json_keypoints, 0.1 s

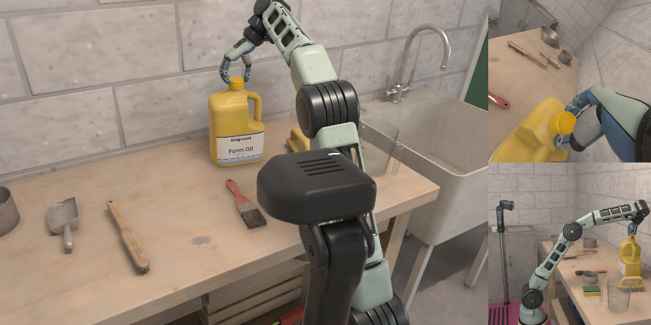R 905 -77 1156, 0 1 -100, 22 98 1, 41, tips 12 12 104, 18 64 105, 4 66 105, -11 60 102, -23 61 92. Camera -75 411 1560, 75 -39 -54, -46 -89 1
{"arm": {"points": [905.6, -77.3, 1275.8, 898.8, -106.2, 1155.7, 912.1, -47.0, 1156.0], "thumb": [11.9, 11.7, 104.3], "index": [17.8, 63.6, 105.3], "middle": [3.5, 66.5, 105.3], "ring": [-10.9, 60.2, 101.9], "little": [-23.1, 61.2, 91.7]}}

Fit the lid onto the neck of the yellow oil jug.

{"arm": {"points": [907.0, -74.9, 1271.6, 894.5, -93.4, 1151.5, 919.5, -55.0, 1151.7], "thumb": [14.9, 31.7, 101.3], "index": [17.2, 54.0, 103.8], "middle": [3.3, 60.4, 104.2], "ring": [-10.4, 57.7, 101.3], "little": [-23.1, 61.4, 91.7]}}
